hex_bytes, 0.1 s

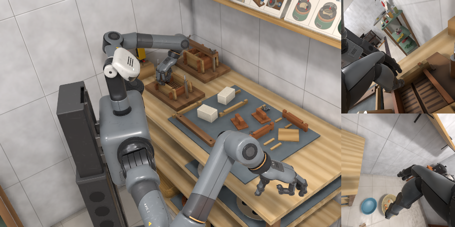R 212 878 751, 1 100 -1, 100 -1 -3, 96, tips 17 -13 122, 29 106 123, 6 107 125, -13 40 67. L -154 1057 1700, -1 100 -2, 81 2 59, 19, tips 17 -29 124, 25 -65 125, 6 -65 125, -13 -41 66. Base. Camera 1163, -7 60 80, 99 12 0

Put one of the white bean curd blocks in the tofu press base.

80080080080080080000080080080080080080080080080080080080075082A77A7F97FE6F9C797FF82B8008017E18008007D9800800800800800800800
